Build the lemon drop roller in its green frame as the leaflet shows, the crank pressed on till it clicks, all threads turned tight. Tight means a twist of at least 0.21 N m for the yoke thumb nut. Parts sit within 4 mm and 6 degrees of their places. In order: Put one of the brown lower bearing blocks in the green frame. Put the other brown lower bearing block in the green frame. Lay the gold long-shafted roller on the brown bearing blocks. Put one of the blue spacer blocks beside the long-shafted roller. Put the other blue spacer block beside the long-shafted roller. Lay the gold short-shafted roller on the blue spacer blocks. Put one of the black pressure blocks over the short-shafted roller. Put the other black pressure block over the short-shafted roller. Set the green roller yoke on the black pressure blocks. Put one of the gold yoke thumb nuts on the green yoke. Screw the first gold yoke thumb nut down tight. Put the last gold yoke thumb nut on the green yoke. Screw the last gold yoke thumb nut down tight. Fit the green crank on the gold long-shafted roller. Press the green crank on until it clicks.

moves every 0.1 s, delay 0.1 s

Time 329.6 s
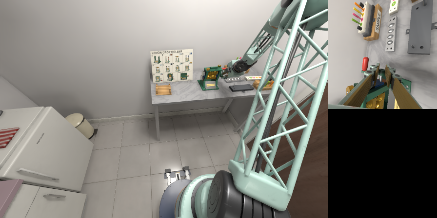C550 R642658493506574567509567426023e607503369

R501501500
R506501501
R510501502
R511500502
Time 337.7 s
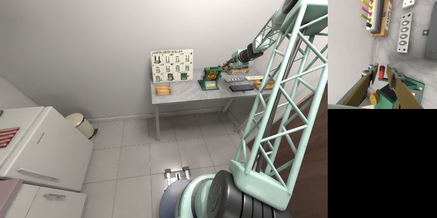C550 R644647506491576564510564424028e611507370

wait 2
R500501500500500500495
R500503502
R499507505
R499514509
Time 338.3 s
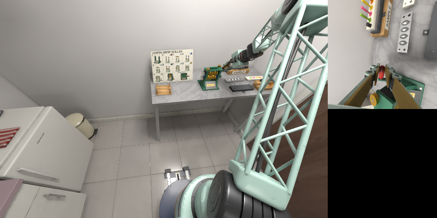C549 R644648507491577563510564424021e611508371

R499519510
R499522508
R499524505
R500525501
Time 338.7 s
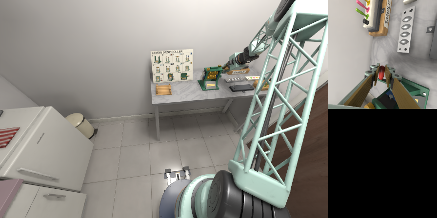C550 R644657510491577564510564424021e612515376

R500525497500500500500
R501524492
R501522489
R501520485
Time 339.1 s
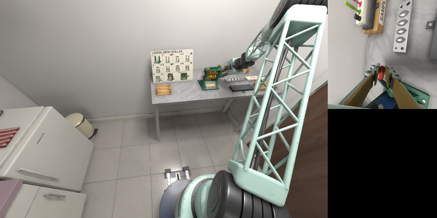C550 R644667508492576564510564424021e614520378

R502518482
R502515479
R502512478
R502508479
